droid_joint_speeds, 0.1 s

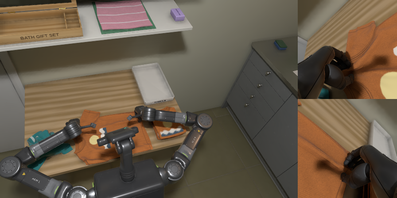R joints 118 55 -85 126 -116 85 -108, 527 -183 15, 2 0 -100, 100 0 2, 22, tips 15 31 123, 21 67 125, 4 68 125, -13 67 122, -27 69 109. L joints 120 55 -87 126 65 -83 72, 529 183 15, 3 0 -100, -100 0 -3, 23, tips 15 -30 123, 21 -67 125, 4 -69 125, -13 -68 122, -27 -69 109. Torso joints 86. Base. Camera -260 124 1244, 58 -26 -77, -31 -95 9

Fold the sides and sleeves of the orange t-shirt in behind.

[0.00, 0.00, 0.00, 0.00, 0.00, 0.00, 0.00, 0.65, -0.005, -0.012, 0.005, 0.000, 0.000, 0.000, 0.000, 0.011, 0.007, 0.000, 0.000, 0.000, 0.000, 0.000, 0.000, 0.00, 0.00, 0.00, 0.00, 0.00, 0.00, 0.00, 0.65, -0.001, 0.022, 0.010, 0.000, 0.000, 0.000, 0.000, -0.003, 0.010, 0.000, 0.000, 0.000, 0.000, 0.000, 0.000, 0.000, 0.000, 0.000, 0.00]
